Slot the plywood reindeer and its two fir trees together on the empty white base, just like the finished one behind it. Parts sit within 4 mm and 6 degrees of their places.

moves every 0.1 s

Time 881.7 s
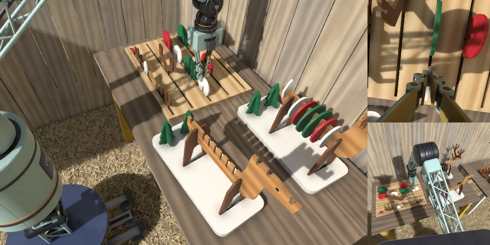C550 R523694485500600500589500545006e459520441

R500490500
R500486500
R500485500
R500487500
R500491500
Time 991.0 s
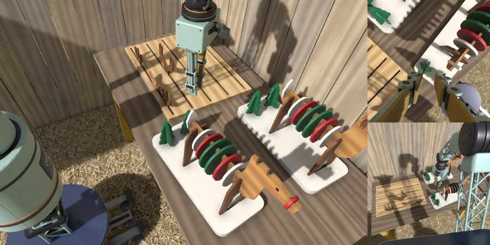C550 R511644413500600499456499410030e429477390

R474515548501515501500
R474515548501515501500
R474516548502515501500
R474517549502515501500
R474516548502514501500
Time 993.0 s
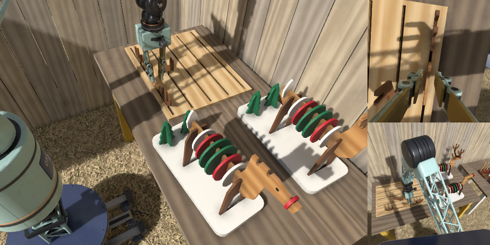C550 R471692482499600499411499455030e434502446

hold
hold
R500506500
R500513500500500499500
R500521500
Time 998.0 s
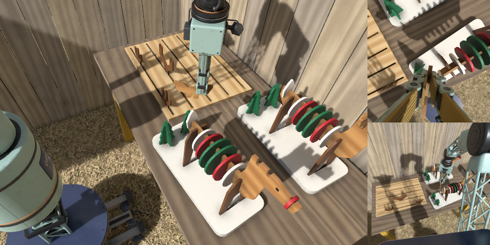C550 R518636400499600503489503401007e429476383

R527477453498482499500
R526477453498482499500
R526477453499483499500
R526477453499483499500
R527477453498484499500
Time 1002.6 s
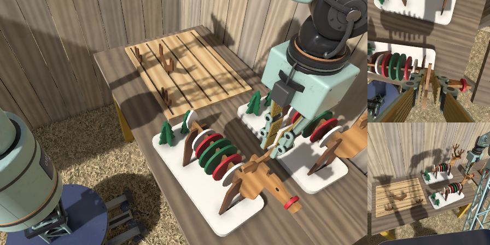C550 R553621337500600501554501416018e447488353

R497471506
R494474515500498500500
R491480525500496500500
R486487536500494501500
R482495545500492501500
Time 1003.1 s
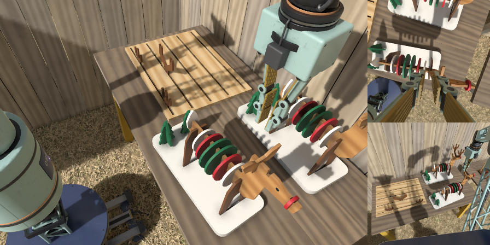C550 R549610347500600501559500419018e440482358

R480504551500489501500
R479509553501488500500
R480513552501488500500
R480515552501488501500
R480516553501487501500
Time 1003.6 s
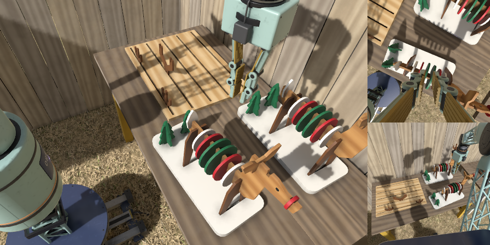C550 R538615374501600500574499433018e432477370

R480517552501487501504
R479516551502487501500
R480516551502487501506
R480515551502486500500
R479515552502486500500
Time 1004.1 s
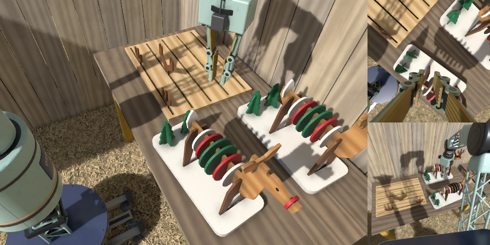C550 R526624404501600499590499455024e429476382

R480516552501486501500
R481517552501486501504
R481516552502486501500
R479515551502486500500
R480516552502486500500
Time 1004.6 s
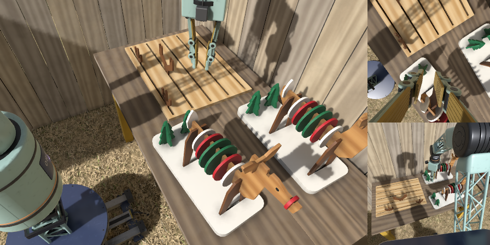C550 R515633431501600499598499480028e427477396

R480517553502486501500
R480516551502486501500
R480516551502486501500
R480516552502486500500
R481516552502486500500
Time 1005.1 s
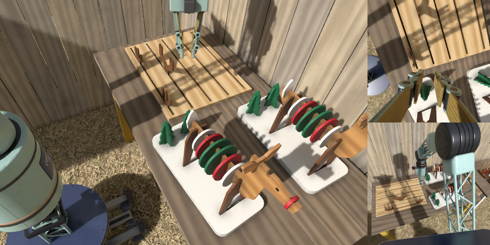C550 R504641458500600499600500505028e426481411

R480516552501487500500
R480516552502487501500
R480517552502487501500
R481517551502488500500
R481516552502489500500
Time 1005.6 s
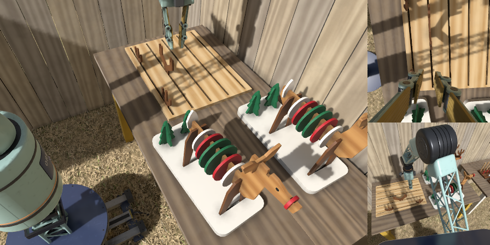C550 R493650485501600499596500528028e425486428

R481518551502489500500
R481522550502489501503
R482524549502490501500
R484528543502493500500
R487531536502496500500
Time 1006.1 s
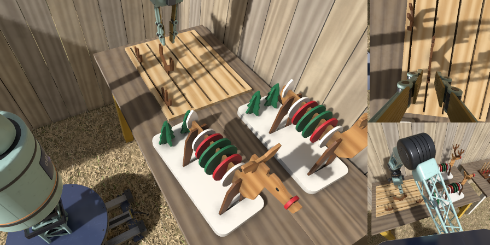C550 R484660508500600498590501543031e425496446

R491532524502498500500
R496529515
R498522506
R500514502
R500507500
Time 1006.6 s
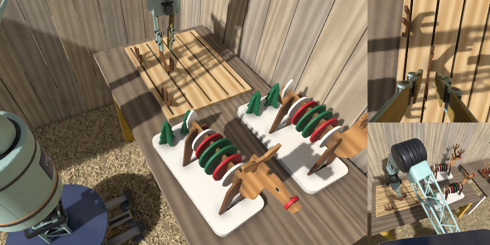C550 R481674515500600499589500545031e427504454

hold
hold
hold
R501506499
R500512499
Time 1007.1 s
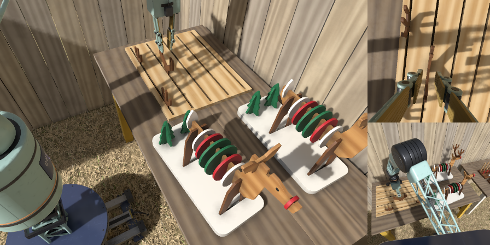C550 R481676515500600500589500545031e428504454

R500522500
R500528501
R500536500
R500539500
R500535500
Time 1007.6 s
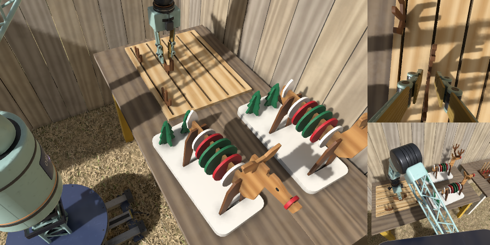C550 R481690515500600499589501545031e433513461

R500529500
R500520500
R500513500
R500506500
hold
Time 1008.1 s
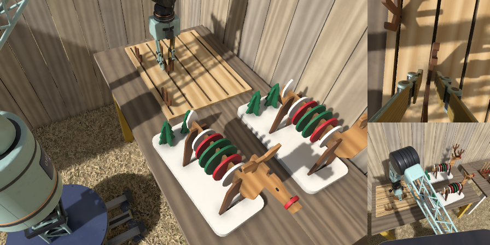C550 R481700515500600500589500545031e437519464

hold
R500500500500500500469
hold
hold
hold
hold
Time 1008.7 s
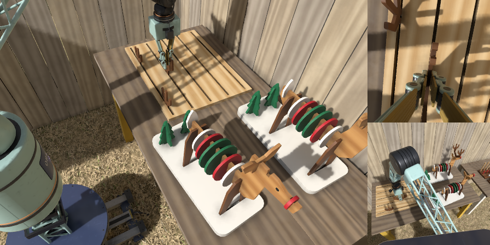C550 R481700515500600500589500545008e437519464

hold
R500499500
R500495500
R500490500
R500486500
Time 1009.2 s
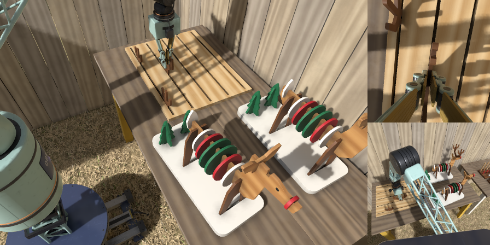C550 R481698515500600500589500545007e436518464

R500485500
R500487500
R500491500
R500496500
hold
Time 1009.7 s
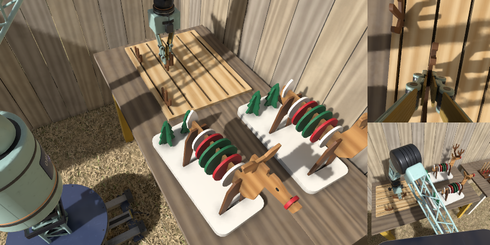C550 R481693515500600500589500545007e434514461

hold
hold
R500492500
R501483498
R502473493
R505468487500501500500
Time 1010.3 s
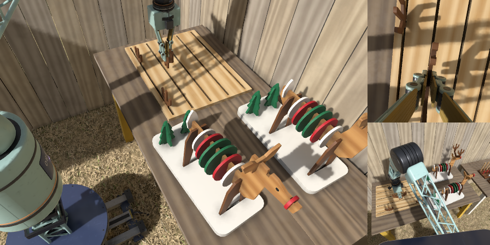C550 R482687514500600500589500545007e432510458

R509464476500503501500
R512464466500505501500
R515467459499508501500
R516470455499509500500
R518475453498510500500
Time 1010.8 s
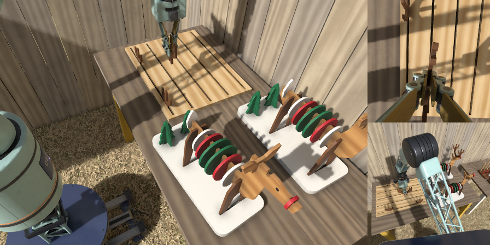C550 R488669496500600502594499535007e430497441

R518477451498510501500
R518479450498511501500
R519481449498511500500
R519481449498511500500
R518481450498512500500
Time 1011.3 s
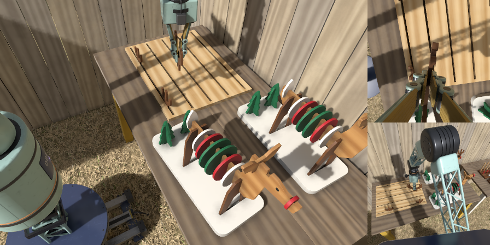C550 R498658470500600502599500516007e431488423

R518480450498512500500
R519481450498512500500
R519481449498513500500
R519481449498513500500
R518481449498513500500
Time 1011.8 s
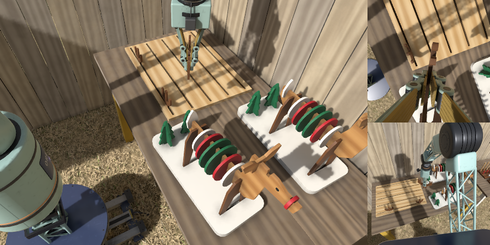C550 R508647444500600502600500494007e431482406

R519481449498513500500
R519481449498513500500
R519481449498513500500
R519480450498513500500
R519480450498513500500
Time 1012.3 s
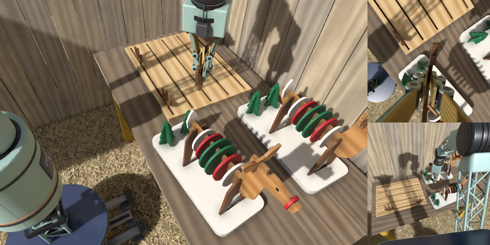C550 R517638421500600502596501473007e430478390

R519481449498513500500
R519481449498513500500
R519481449498513500500
R519481450498513500500
R519481449498513500500
